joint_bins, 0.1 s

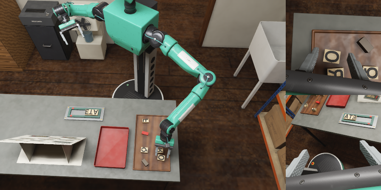R joints 2 70 26 142 -65 75 -5, 360 -252 385, 26 71 -65, 88 -46 -15, 110. L joints 36 79 -54 91 -122 49 46, 585 639 84, 47 21 -86, 41 -91 0, 62. Torso joints 745. Base. Camera 1016 796 1405, -45 -33 -83, -59 81 0

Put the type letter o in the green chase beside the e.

128 128 128 128 128 128 128 255 126 126 127 126 126 126 129 143 128 128 128 128
